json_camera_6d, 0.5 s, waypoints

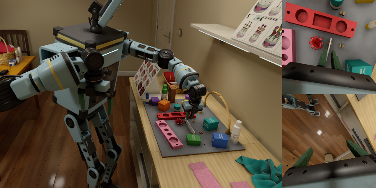R -180 60 852, -3 90 44, 96 15 -25, 110. L 293 141 1287, -8 75 66, 99 -4 17, 15. Base. Camera 1576, 3 -90 -44
{"right": {"position": [-0.180, 0.060, 0.852], "rotation": [0.290, -0.416, 0.862, 0.957, 0.155, -0.247], "gripper": 0.110}, "left": {"position": [0.293, 0.141, 1.287], "rotation": [-0.154, -0.659, 0.736, 0.985, -0.045, 0.166], "gripper": 0.015}, "base": [0.000, 0.000, 0.000]}

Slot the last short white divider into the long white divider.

{"right": {"position": [-0.180, 0.060, 0.853], "rotation": [0.290, -0.416, 0.862, 0.957, 0.154, -0.247], "gripper": 0.110}, "left": {"position": [0.292, 0.177, 1.302], "rotation": [-0.146, -0.659, 0.737, 0.986, -0.041, 0.159], "gripper": 0.015}, "base": [0.000, 0.000, 0.000]}
